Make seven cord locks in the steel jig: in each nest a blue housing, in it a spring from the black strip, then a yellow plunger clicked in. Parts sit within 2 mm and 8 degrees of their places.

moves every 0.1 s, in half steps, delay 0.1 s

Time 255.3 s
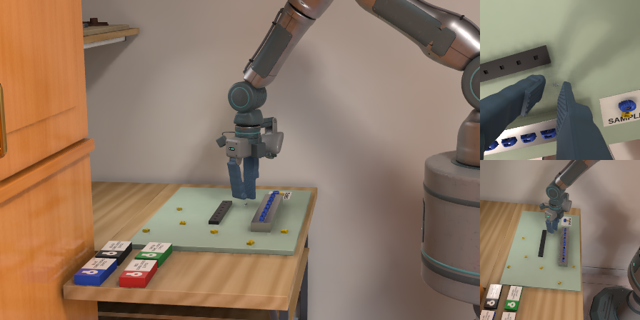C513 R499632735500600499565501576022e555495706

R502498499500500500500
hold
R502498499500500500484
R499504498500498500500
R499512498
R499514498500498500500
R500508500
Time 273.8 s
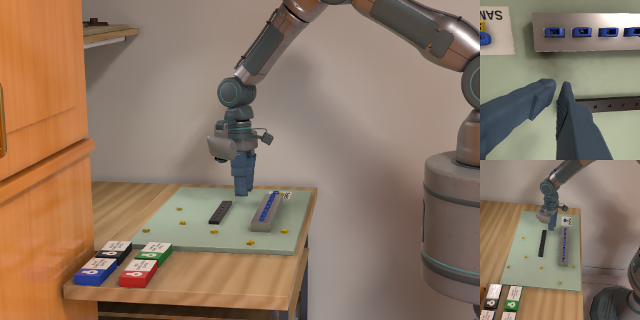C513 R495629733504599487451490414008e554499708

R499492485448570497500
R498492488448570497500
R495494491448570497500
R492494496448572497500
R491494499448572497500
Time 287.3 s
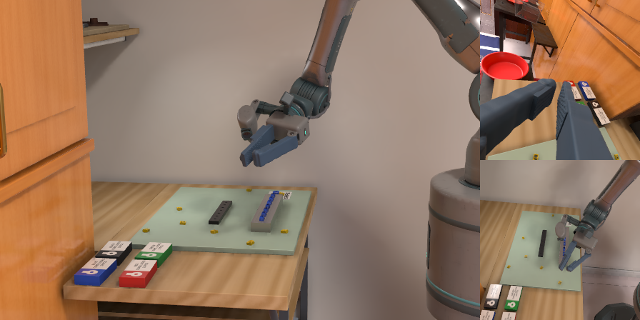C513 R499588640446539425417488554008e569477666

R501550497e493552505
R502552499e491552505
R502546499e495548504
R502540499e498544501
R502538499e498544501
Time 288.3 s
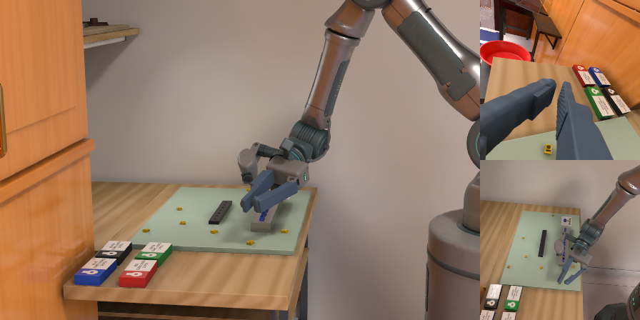C513 R499612640446539425417488554008e568500667

R502540499e498544501
R502538499e500542500
R502540499e498544501
R502540499e498544501
R502534499e502540499
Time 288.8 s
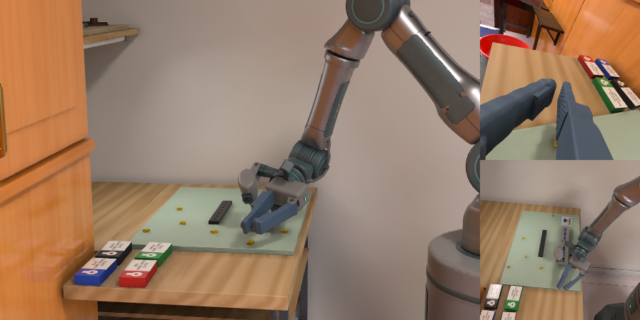C513 R499625640446539425417488554008e568514667

R501524497e507534495
R501514497e503522497
hold
hold
hold
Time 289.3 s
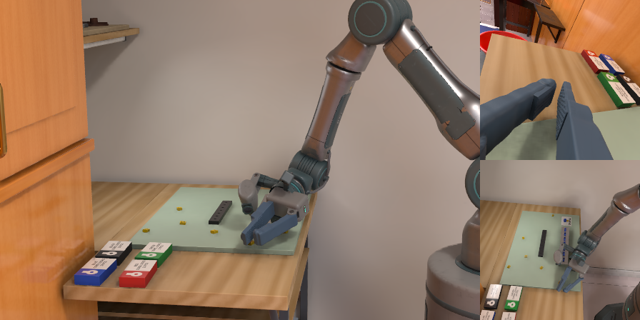C513 R499628640446539425417488554008e569518666

hold
hold
R503490503512488504520
R505482507527474509500
R504482511541458515500
R505488513549448518500
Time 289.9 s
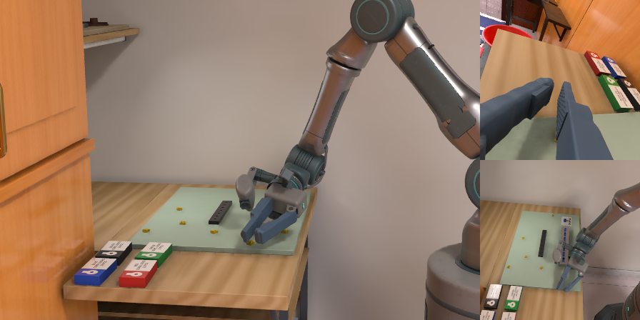C513 R499627641454546424411478541028e572515663

R504492516556442520500
R504496518561440521500
R503500520561440521500
R504504522561438521500
R502510523561438521500
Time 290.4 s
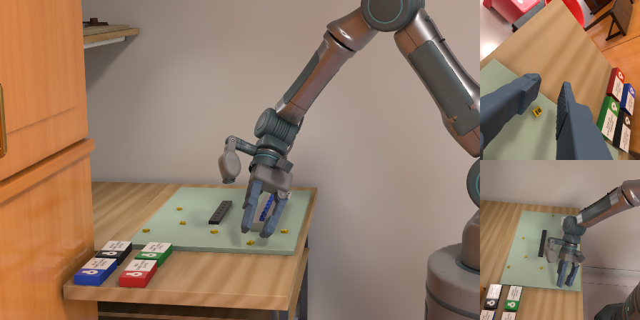C513 R500626645478574437412457480028e574511656

R502512523559440521500
R501514521551450518500
R502514516541460515500
R500514511527472509500
R500510506517484507500
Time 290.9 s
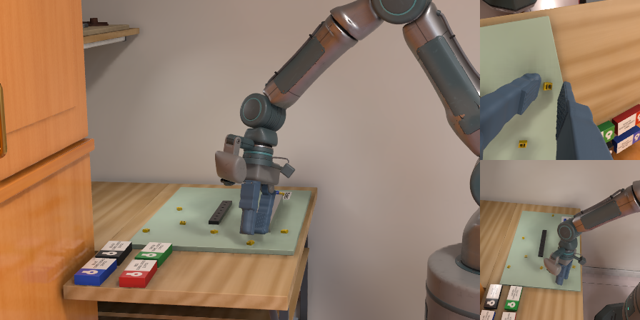C513 R499630651487595472447470421028e577507646

R501506502508494504500
hold
R503498501
hold
hold
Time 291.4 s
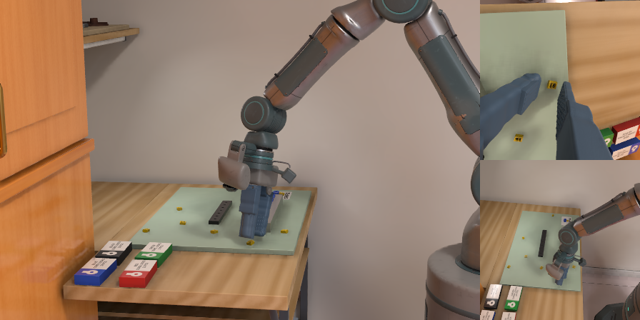C513 R499631652486596477451473417028e577507645

R502498499
R502504499500500500488
R502512499
R501518497
R501516497
R502510499
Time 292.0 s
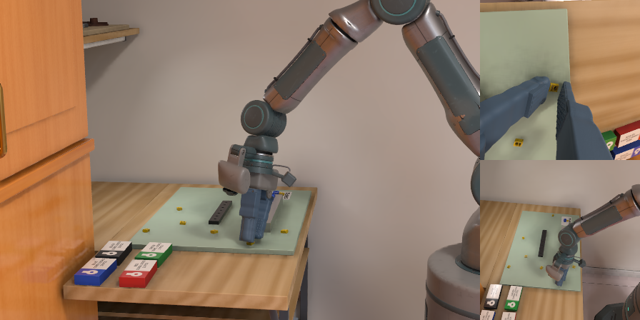C513 R499634651486596476451473417016e575508646

R503504501
R503502501
R503502501500500500493
hold
hold
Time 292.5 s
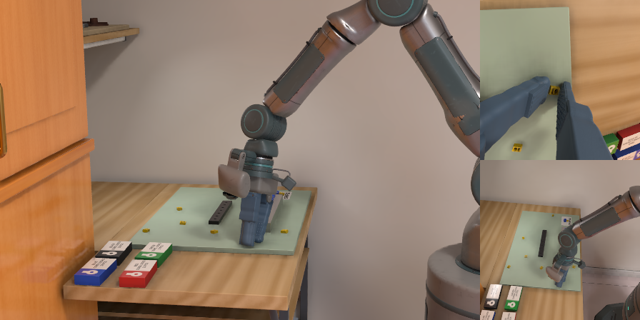C513 R499635651486596476451472417014e574508646

R502502499
R499502498
hold
hold
hold
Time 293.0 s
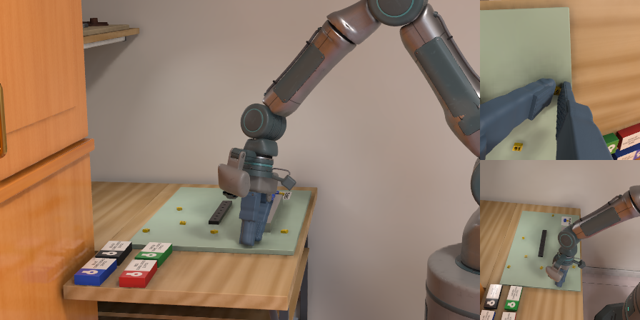C513 R499635652486596476451473417009e575508646

hold
R503496501500500500515
hold
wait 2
R502498499500500500504
R502492499
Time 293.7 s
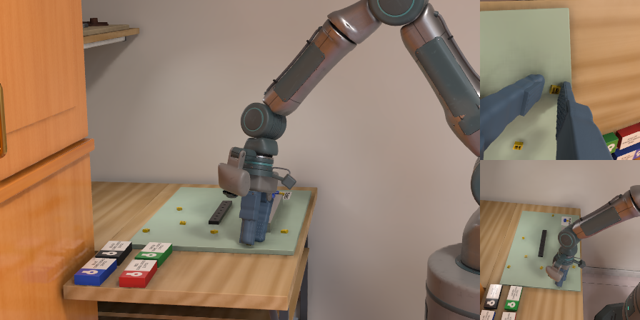C513 R499634652486596477451473417025e575508646

R503486501
R502476499
R502474499
R502482499
hold
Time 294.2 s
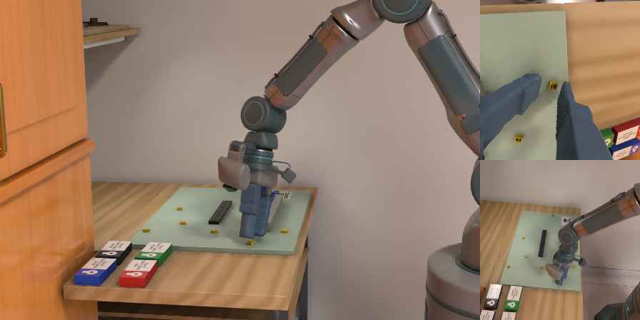C513 R499630652486596477451473417028e577506645

hold
R501512497498500501489
R499524498
R500526500
R502516499
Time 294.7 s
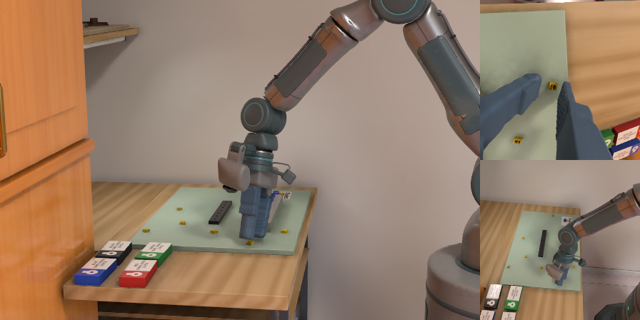C513 R499634651486596476451472417022e575508646

R504508499
R502502499
hold
R500500500500500500493
hold
hold
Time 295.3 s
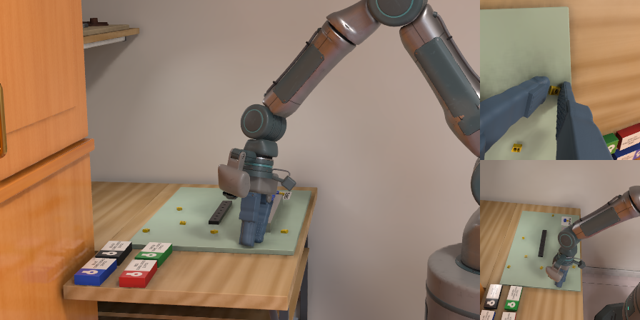C513 R499635651486596476451472417017e574508646

hold
hold
hold
R502500499500500500497
hold
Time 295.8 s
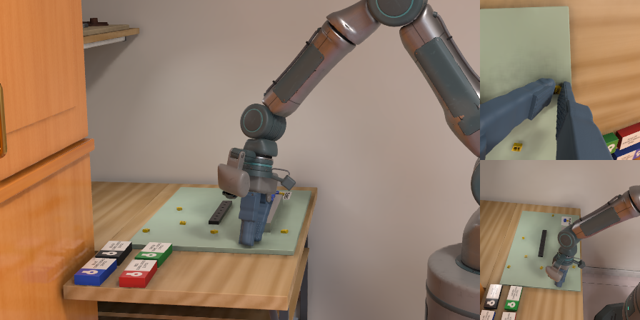C513 R499635651486596476451472417009e574508646

R502500499
R501500497
R501498496
R497498492
R497498491502500499505
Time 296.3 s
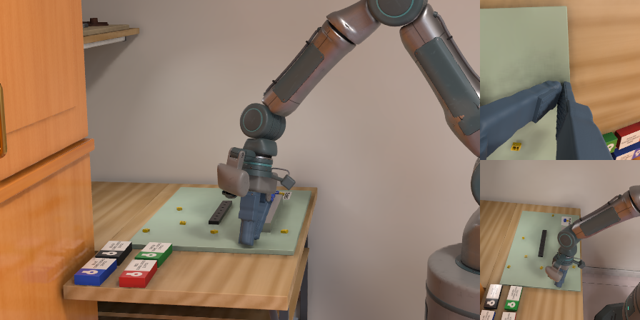C513 R499635651486596476451472417003e575508646

R497494492508500497500
R501492496512500493500
R501492497514500491500
R503490501514500493519
R503492503
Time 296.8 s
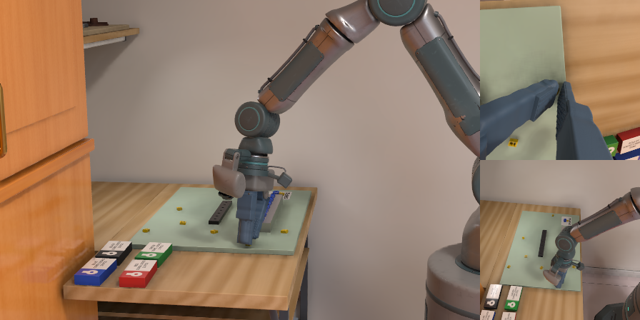C513 R498633650491598484450482415010e574508642

R503492503504500499508
R503486501
R502480499
R502484499
hold
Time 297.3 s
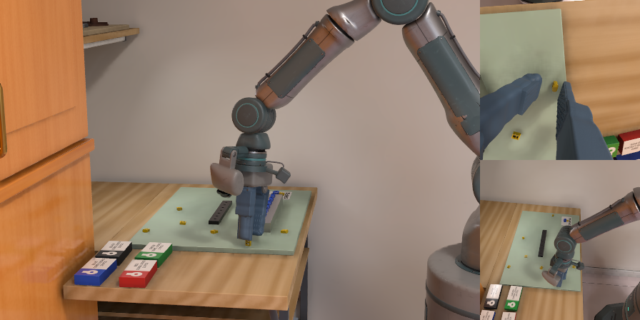C513 R498631650492599487450485415027e575507642

hold
hold
R491488512498482501500
R480480526497460499500
R466478542497440497500
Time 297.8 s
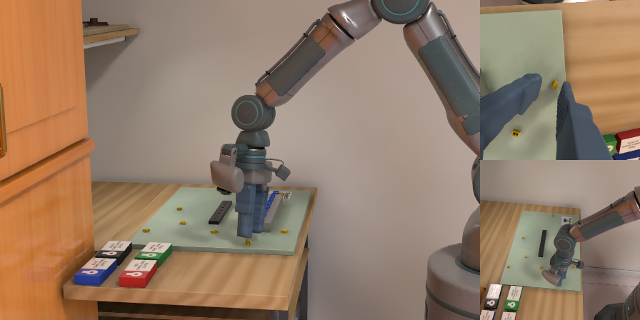C513 R498630651493599486454485413027e575507642

R459482551495428498500
R453484557495418498500
R451488560494414496500
R451494560494412496500
R452498562495412498500
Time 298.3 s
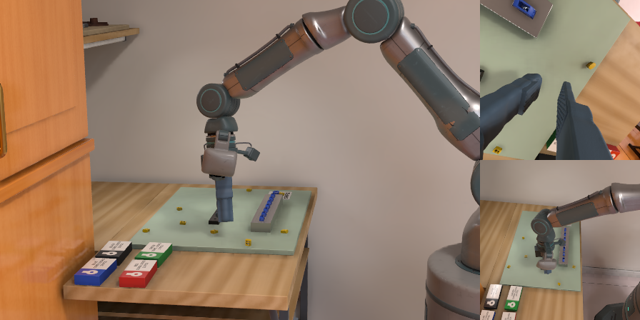C513 R486625664507598482518481403027e562518650

R452502562495412498500
R452506562495410498500
R452512562495410498500
R452514562495414498500
R459516553495426498500
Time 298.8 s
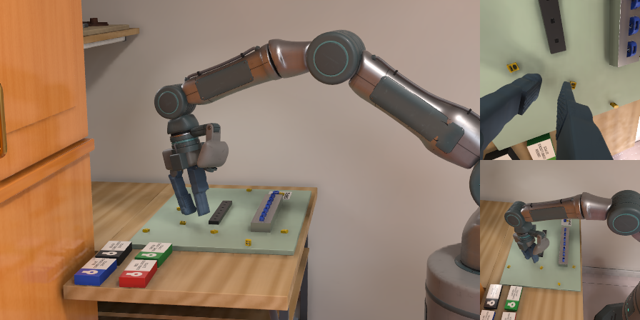C513 R472627681523597489582475448027e545539658

R469518543497442499500
R480514528500460500500
R489510517500476500500
R496506506500488500500
R501502502
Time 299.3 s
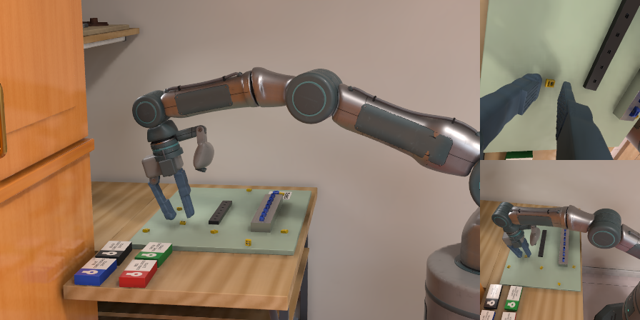C513 R464631691528596498596472494027e536559662

hold
hold
hold
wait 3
R504506499501500502490
R504514499
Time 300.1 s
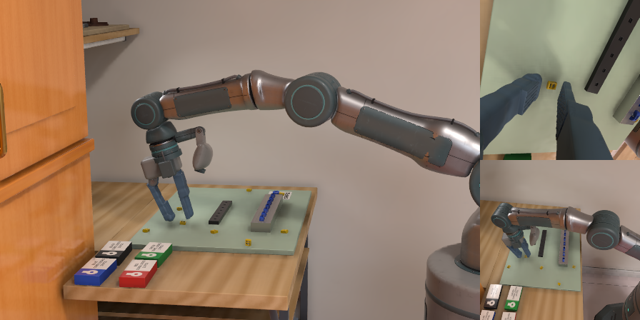C513 R464632691527596499596473494027e536558661

R504516499
R502514499
R502508499
R504502501
R504500501
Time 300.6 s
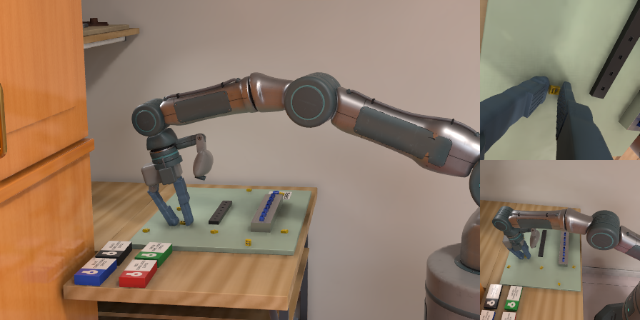C513 R464635691527596499596473494017e536559661

R504500501500500500492
hold
hold
hold
hold
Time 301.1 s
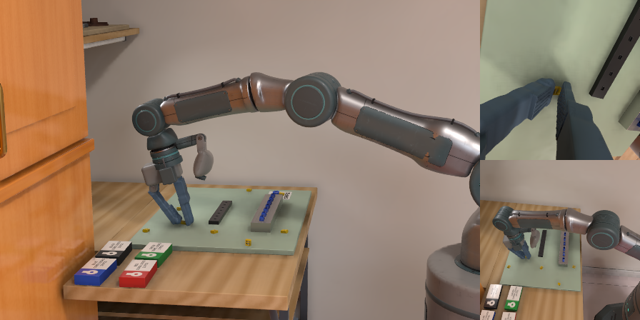C513 R464635691527596499596473494010e536559661

R502498499
R502498499500500500497
R504500499500500500503
R506500500500500500497
R510500498
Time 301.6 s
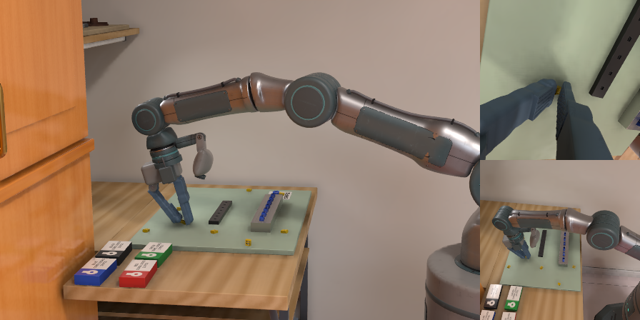C513 R464635691527596499596473494013e536559661

R511498500500500500495
R513494500
R511498500499498504500
R500500500500500500500
hold
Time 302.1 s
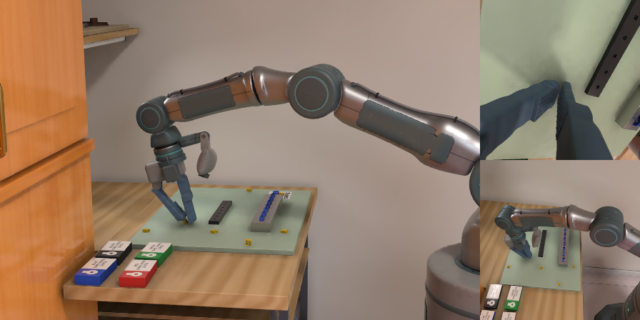C513 R466634691525597499597475495005e537554661

hold
hold
hold
hold
R506496500501500515500
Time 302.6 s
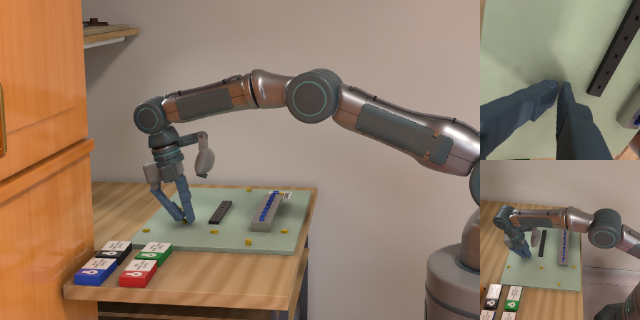C513 R465634691527596499596473494005e536557661

R510492498501498525520
R512488498501498521500
hold
R498498501
R500496500
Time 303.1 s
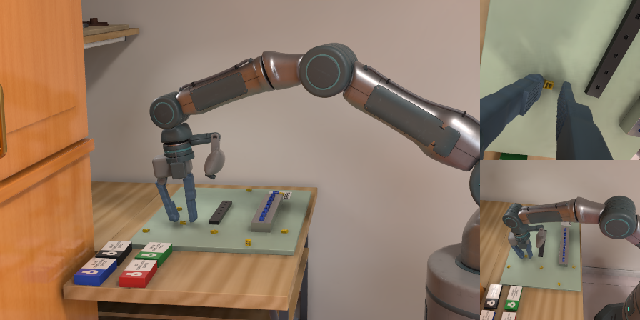C513 R465633691515599499599485495025e543544660

R502486499
R504478499
hold
R502492499500500500503
hold
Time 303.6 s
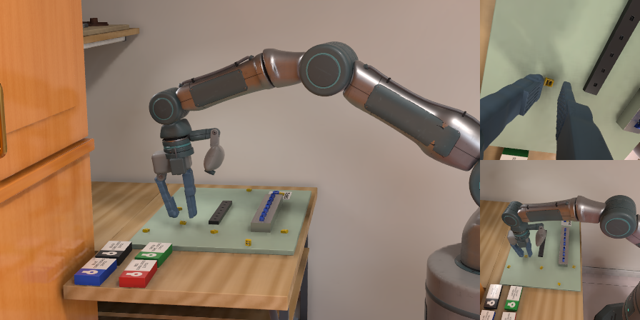C513 R466631691515599499599485495025e543543660

hold
hold
hold
R498500501498508490500
R494502502497514480500
R494508500497514480500
